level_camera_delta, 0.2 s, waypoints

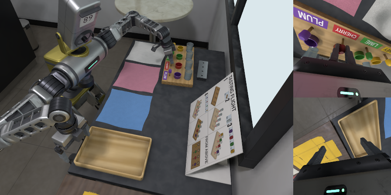R -248 683 391, 0 100 0, 43 0 90, 110. L 173 815 1089, 34 94 0, 0 0 100, 19. Base. Camera 1665, 1 73 68, 100 -1 0

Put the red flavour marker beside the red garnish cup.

L500501500500500500481 B500500500
